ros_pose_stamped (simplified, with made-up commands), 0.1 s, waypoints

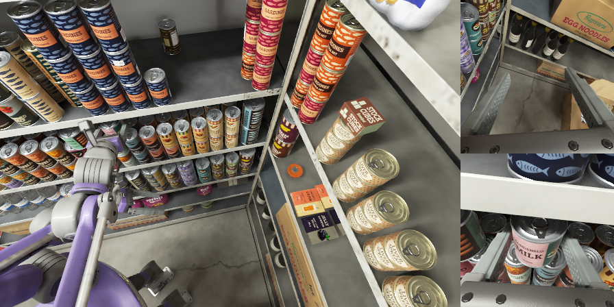R 379 346 222, 46 78 -42, 86 -51 -1, 63. L 325 141 -8, 61 -48 -63, -27 -87 41, 80. Camera 332 -203 793, 36 33 -87, 70 -71 2
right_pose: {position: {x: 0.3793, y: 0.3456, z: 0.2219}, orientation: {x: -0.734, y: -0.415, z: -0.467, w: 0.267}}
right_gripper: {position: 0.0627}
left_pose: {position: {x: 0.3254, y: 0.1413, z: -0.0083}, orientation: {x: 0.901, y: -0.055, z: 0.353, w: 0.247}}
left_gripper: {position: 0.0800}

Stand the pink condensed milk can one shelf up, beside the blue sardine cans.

right_pose: {position: {x: 0.3486, y: 0.2892, z: 0.2241}, orientation: {x: -0.732, y: -0.417, z: -0.470, w: 0.265}}
right_gripper: {position: 0.0527}
left_pose: {position: {x: 0.3251, y: 0.1410, z: -0.0081}, orientation: {x: 0.900, y: -0.055, z: 0.354, w: 0.247}}
